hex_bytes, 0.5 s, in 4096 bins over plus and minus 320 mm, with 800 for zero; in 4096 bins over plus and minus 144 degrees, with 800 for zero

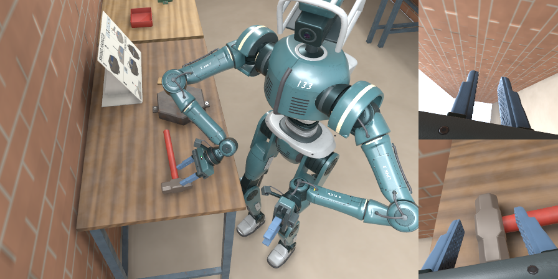R -102 1059 771, -82 54 -19, -22 0 98, 64. L 169 950 464, -58 0 -82, 4 100 -3, 26. Base. Camera 1138, 0 75 67, 100 0 0

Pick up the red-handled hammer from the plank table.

7357E883C8008008006BC800800800800800800C3F800800800
